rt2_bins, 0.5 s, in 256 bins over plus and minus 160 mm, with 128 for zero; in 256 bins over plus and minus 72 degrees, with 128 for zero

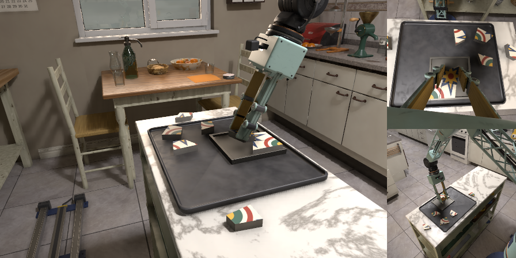R 757 81 67, -40 6 -92, 15 99 0, 48. Camera 435 -531 365, 27 88 -40, 95 -31 -4

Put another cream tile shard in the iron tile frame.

0 129 127 120 128 128 128 194
